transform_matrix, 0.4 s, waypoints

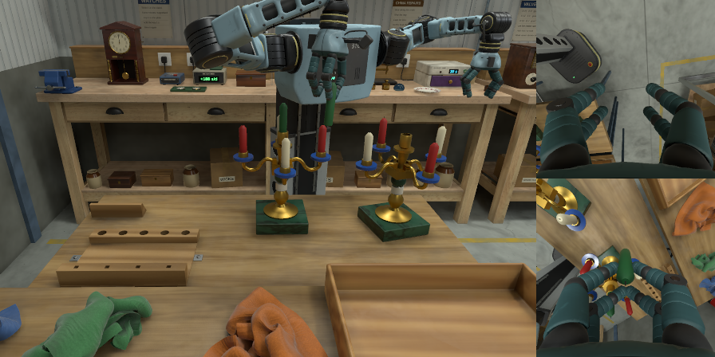R 382 -247 397, 8 -12 -99, 49 -86 14, 13, tips 18 -15 130, 19 15 131, -19 6 127, -19 -5 127. L 262 471 311, 0 0 -100, 57 82 0, 52, tips 19 34 131, 19 -34 131, -19 -34 131, -19 34 131. Base. Camera 1092 -750 574, -81 41 -42, 45 89 1
right matrix: 0.867 0.492 0.078 0.382 0.499 -0.858 -0.122 -0.247 0.007 0.145 -0.989 0.397; gripper: 0.013; thumb: 0.018 -0.015 0.130; index: 0.019 0.015 0.131; middle: -0.019 0.006 0.127; ring: -0.019 -0.005 0.127
left matrix: -0.820 0.572 -0.003 0.262 0.572 0.820 0.001 0.471 0.003 -0.001 -1.000 0.311; gripper: 0.052; thumb: 0.019 0.034 0.131; index: 0.019 -0.034 0.131; middle: -0.019 -0.034 0.131; ring: -0.019 0.034 0.131
base: 0.000 0.000 0.000

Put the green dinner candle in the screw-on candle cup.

right matrix: 0.870 0.484 0.094 0.365 0.493 -0.857 -0.152 -0.090 0.007 0.179 -0.984 0.418; gripper: 0.000; thumb: 0.018 0.000 0.124; index: 0.019 -0.011 0.118; middle: -0.019 -0.008 0.119; ring: -0.019 0.009 0.119
left matrix: -0.820 0.572 -0.002 0.261 0.572 0.820 0.000 0.472 0.002 -0.001 -1.000 0.311; ring: -0.019 0.035 0.131
